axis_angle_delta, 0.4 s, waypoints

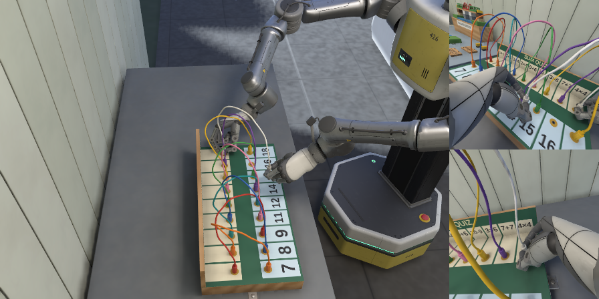R 837 -13 59, 38 60 -70, 84 -54 0, 0, tips 18 40 122, 19 64 122, 7 47 71, -11 45 63. L 754 156 106, 38 -60 -71, -84 -54 0, 2, tips 18 -38 122, 19 -63 125, 7 -48 70, -11 -46 62. Base. Camera 1202 903 1056, -26 -66 -71, -93 37 0

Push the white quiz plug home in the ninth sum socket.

right position: 0.1 -0.1 -1.6; rotation: -0.97 0.20 -0.14 0.3; thumb: 0.5 3.6 -2.3; index: 0.8 -3.5 -2.5; middle: 0.0 0.1 -0.3; ring: 0.0 0.2 -0.3
left position: 0.1 0.0 0.0; rotation: 0.19 0.98 -0.05 0.1; gripper: 0.0; thumb: 0.1 -0.5 -0.2; index: 0.0 0.4 -0.2; middle: 0.0 0.0 0.0; ring: 0.0 0.0 0.0
base: 0.0 0.0 0.0
